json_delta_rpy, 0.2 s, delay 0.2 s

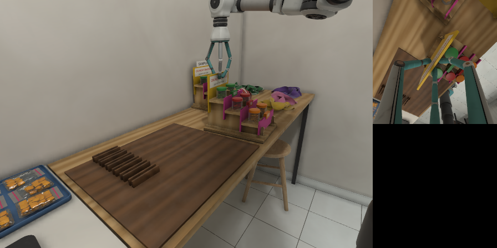R 574 -565 240, 3 -1 -100, -100 -9 -3, 23, tips 0 -18 199, 15 9 199, -15 9 199. Base. Camera 89 233 370, 62 -70 -36, -76 -64 -6

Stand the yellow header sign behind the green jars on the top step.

{"arm": {"position": {"x": -11.6, "y": -0.5, "z": 25.4}, "grip": 0.24, "thumb": {"thumb_x": 0.0, "thumb_y": -9.5, "thumb_z": 0.0}, "index": {"index_x": 8.2, "index_y": 4.6, "index_z": 0.0}, "middle": {"middle_x": -8.2, "middle_y": 4.7, "middle_z": 0.0}}}
